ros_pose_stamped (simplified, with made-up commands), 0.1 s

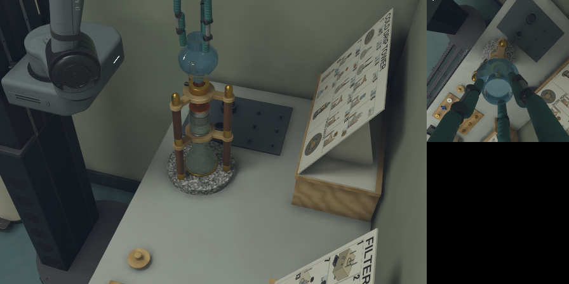R 404 59 1208, 0 0 -100, 12 99 0, 50. Camera 726 -842 1852, -21 67 -72, 95 30 0
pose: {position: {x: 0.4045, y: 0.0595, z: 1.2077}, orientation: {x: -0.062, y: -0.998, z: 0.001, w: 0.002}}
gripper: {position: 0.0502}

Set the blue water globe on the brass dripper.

pose: {position: {x: 0.4055, y: 0.0598, z: 1.2035}, orientation: {x: -0.062, y: -0.998, z: 0.001, w: 0.003}}
gripper: {position: 0.0407}
